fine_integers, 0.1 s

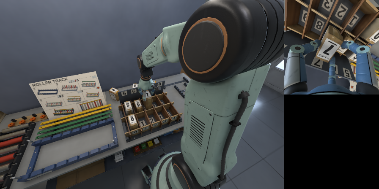R 401 -72 1046, -1 -3 -100, 19 98 -3, 56, tips 0 -40 147, 28 19 146, -28 19 146. Base. Head -30 47. Camera 40 170 1528, 58 -34 -74, -51 -86 0
40124,-7195,104614,-2946,-31245,428,5589,0,-3996,14695,2848,1880,14582,-2782,1910,14582,0,0,0,-5312,8278

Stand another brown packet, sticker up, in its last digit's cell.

40122,-7197,101014,-2926,-31237,449,4123,0,-2863,14454,2275,1246,14377,-2182,1243,14386,-1,5,0,-5311,8262
